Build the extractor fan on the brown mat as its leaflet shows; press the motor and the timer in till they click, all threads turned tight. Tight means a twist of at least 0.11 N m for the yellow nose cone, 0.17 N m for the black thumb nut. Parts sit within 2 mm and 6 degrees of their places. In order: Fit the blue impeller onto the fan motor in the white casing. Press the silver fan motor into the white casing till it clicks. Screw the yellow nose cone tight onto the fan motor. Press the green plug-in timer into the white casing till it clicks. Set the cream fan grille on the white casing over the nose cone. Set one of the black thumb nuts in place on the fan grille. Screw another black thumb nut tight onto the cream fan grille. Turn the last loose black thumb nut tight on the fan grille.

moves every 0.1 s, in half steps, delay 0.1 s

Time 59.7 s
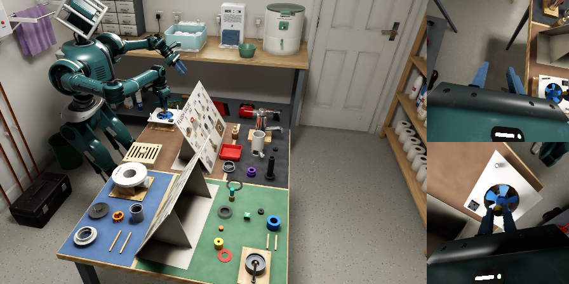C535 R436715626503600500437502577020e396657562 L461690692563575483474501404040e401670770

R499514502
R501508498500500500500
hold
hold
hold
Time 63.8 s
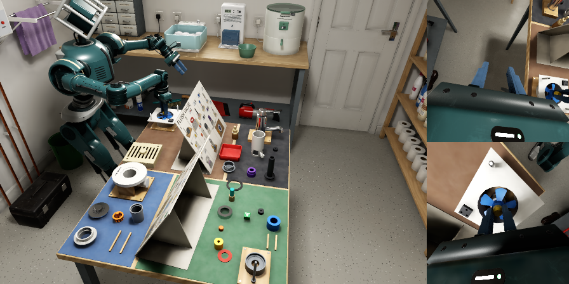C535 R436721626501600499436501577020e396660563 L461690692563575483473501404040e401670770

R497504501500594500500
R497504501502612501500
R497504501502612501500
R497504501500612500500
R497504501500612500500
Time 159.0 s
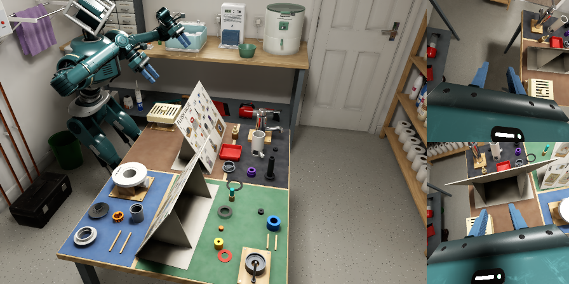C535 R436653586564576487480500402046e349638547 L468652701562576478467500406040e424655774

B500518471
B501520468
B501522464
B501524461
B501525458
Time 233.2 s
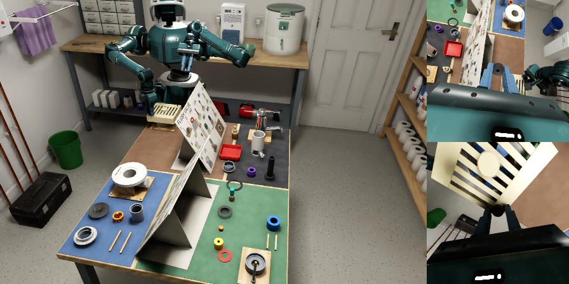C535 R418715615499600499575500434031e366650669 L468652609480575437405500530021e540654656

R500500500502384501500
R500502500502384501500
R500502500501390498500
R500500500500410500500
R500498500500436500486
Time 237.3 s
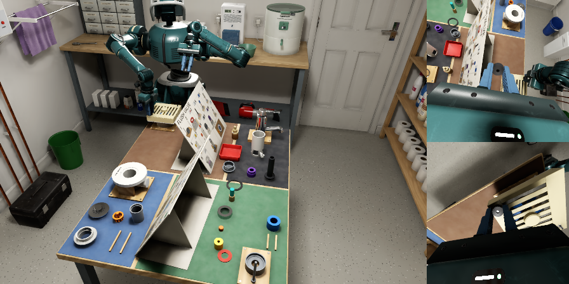C535 R418715615499600499546501589023e372638670 L468652609480575437405500530021e540654656

hold
R500500500500500500510
R500500500500500500509
hold
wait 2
R500500500500470500500
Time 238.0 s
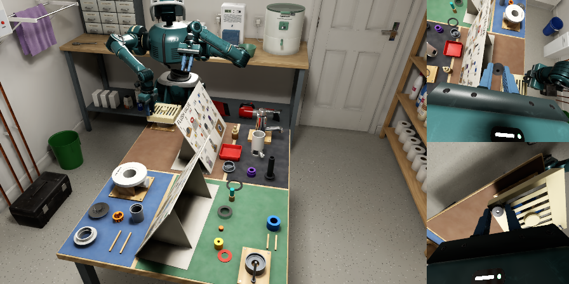C535 R418715615499600499546501589032e372638670 L468652609480575437405500530021e540654656

R500502500500424500500
R500504500500398500500
R498502499500392500500
R500500500502392501500
R500500500502392501500
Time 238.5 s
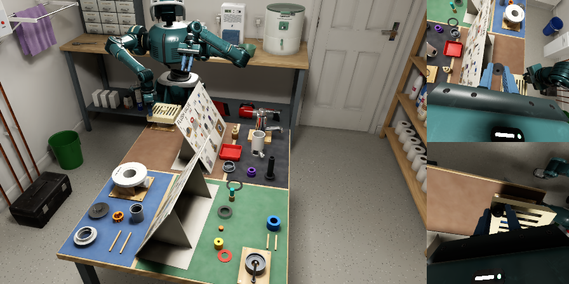C535 R417715615499600499460500592032e369642669 L468652609480575437405500530021e540654656

R500500500503390499500
R500500500503390499500
R500500500500392500500
R500500500500392500500
R498500499500392500500
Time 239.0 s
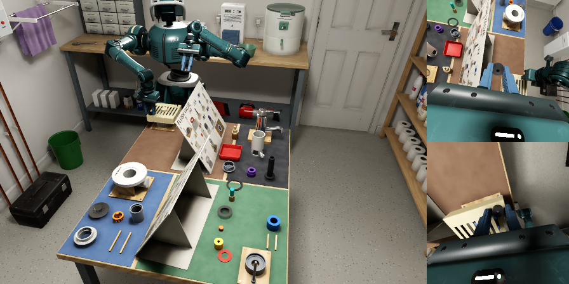C535 R418715615499600499401499511032e368645669 L468652609480575437405500530021e540654656

R500500500500392500500
R500500500502390501500e500504500
R500500500502392501500
R500500500501390498500
R500500500501392498500
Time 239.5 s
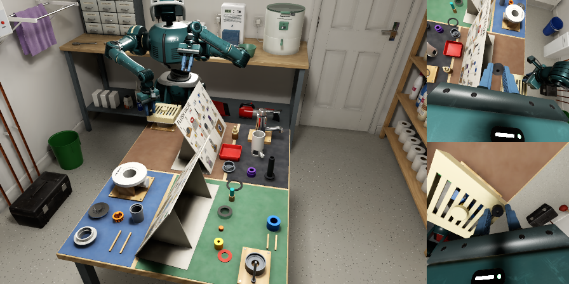C535 R417715615499600499441498419032e367648669 L468652609480575437405500530021e540654656

R500500500502392501500
R500500500502392501500
R500500500500402500500
R500500500500418500486
R500500500500446500500
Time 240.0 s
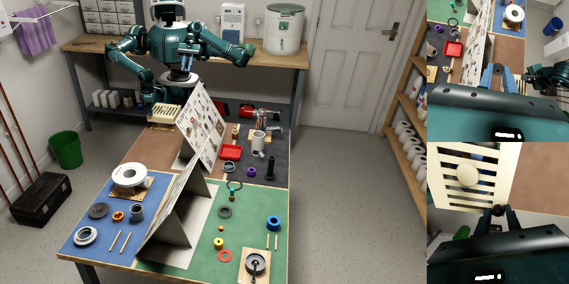C535 R417715615498600499530499405030e366650669 L468652609480575437405500530021e540654656

R500500500500478500500
R500500500
R500500500500502500490
R500500500500532500490
R500500500500576500490e507490498
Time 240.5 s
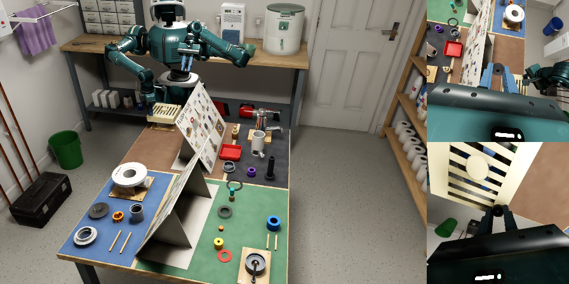C535 R417715615498600499530499405023e366650669 L468652609480575437405500530021e540654656

R500500500500604500500
R500500500500612500500
R500500500498612499500
R500500500498614499500
R500500500497614501500
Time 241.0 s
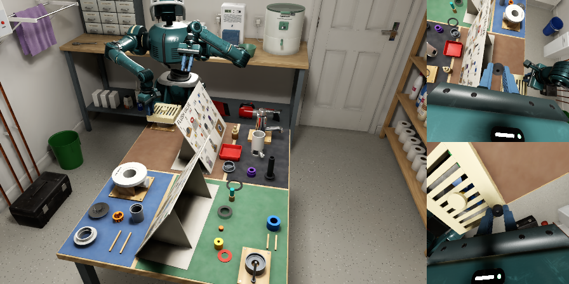C535 R417715615499600500433499426023e367648669 L468652609480575437405500530021e540654656

R500500500497614501500
R500500500497614501500
R500500500497612501500e506482502
R500500500499602502500
R500500500499582502500
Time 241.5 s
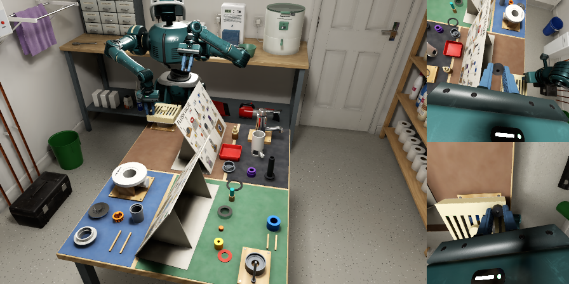C535 R418715615499600499402500521023e368644669 L468652609480575437405500530021e540654656

R498500499499554502500
R498500499499522502500
hold
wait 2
R498500499500504500500
R498500499499516502500
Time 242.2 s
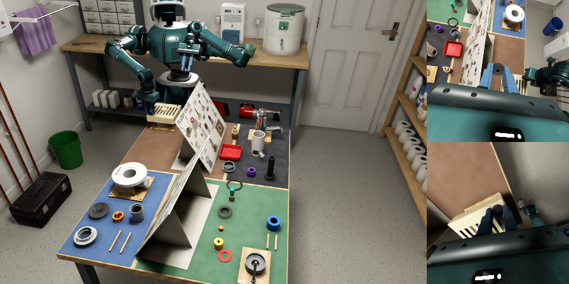C535 R418715615499600499410500544023e368644669 L468652609480575437405500530021e540654656

R498500499499530502500
R498500499500536500500
R498500499500534500500
R498500499500520500500
R498500499500508500500
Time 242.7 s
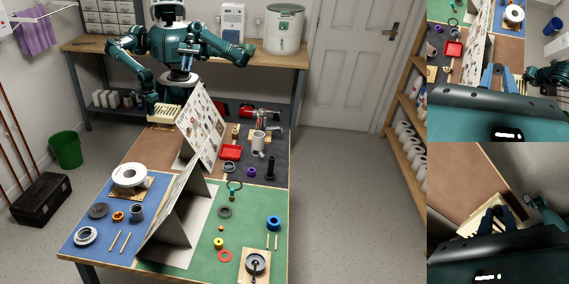C535 R418715615499600499425500566023e368643669 L468652609480575437405500530021e540654656

hold
hold
R498500499499520502500
R498500499499536502500
R498500499500526500500
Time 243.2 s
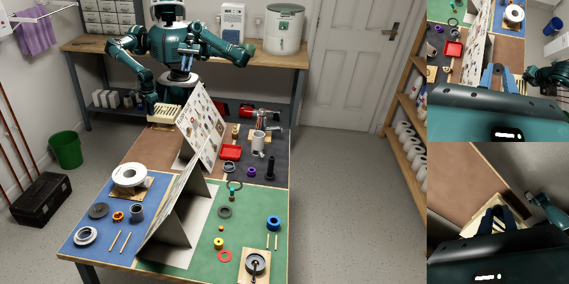C535 R418715615499600499433500574023e369643669 L468652609480575437405500530021e540654656

R498500499502510501500
hold
hold
R498500499499520502500
R498500499499536502500
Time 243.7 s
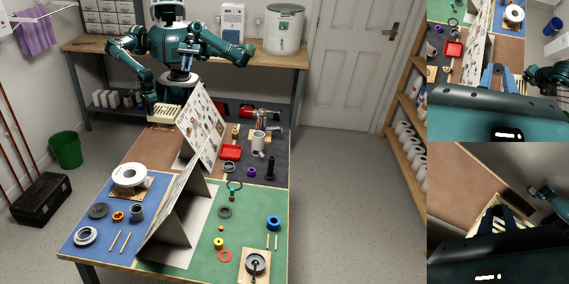C535 R418715615499600500441500581023e369643669 L468652609480575437405500530021e540654656

R498500499500528500500
hold
hold
R500500500499520502500
R500500500499536502500
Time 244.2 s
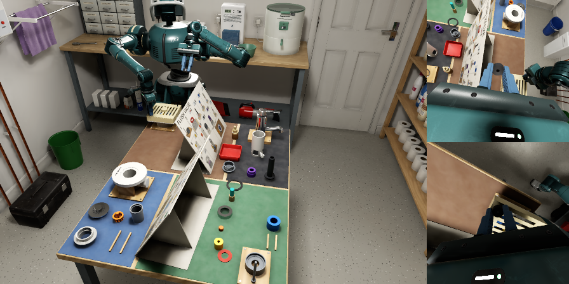C535 R417715615499600499456500590022e369642669 L468652609480575437405500530021e540654656

R501500503502524501500
hold
hold
R502500501500518500500
R502500501500534500500
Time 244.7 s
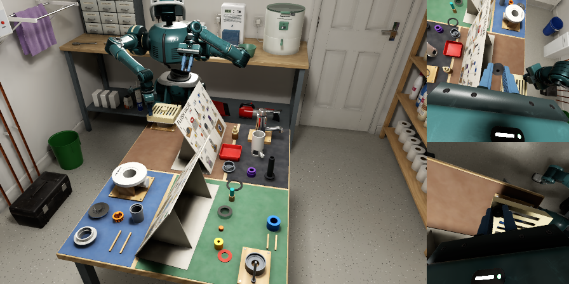C535 R417715615499600499471500596022e370641669 L468652609480575437405500530021e540654656

R502500501500524500500
hold
hold
R502500501500502500514
hold
